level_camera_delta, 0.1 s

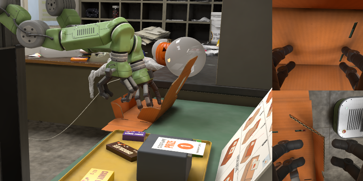R -62 303 1204, -4 100 9, -93 -7 35, 48, tips 18 -32 131, 18 32 130, -18 32 130, -18 -32 131. L 68 345 1291, 34 93 -14, 35 1 94, 93, tips 18 54 147, 18 -56 147, -18 -54 146, -18 54 147. Base. Camera 369, 1 22 98, 100 -3 0

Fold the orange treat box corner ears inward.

R508531500502498505501t500499501i500500500m500500500r500500500 L499506501502499494499t501501500i500500501m500500500r500499500 B500500500
